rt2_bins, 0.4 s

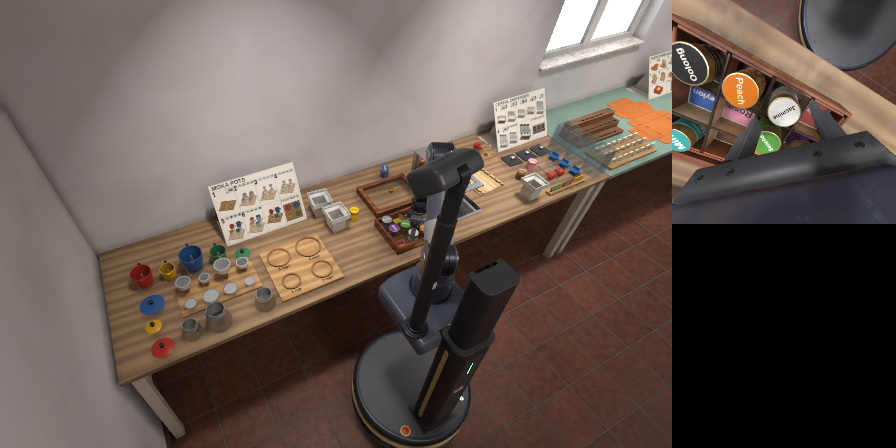R 427 -201 93, 1 0 -100, -71 71 0, 72. Base. Camera -594 764 1510, 62 -33 -72, -46 -89 1

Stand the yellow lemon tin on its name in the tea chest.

0 167 153 167 128 128 150 89 128 128 128
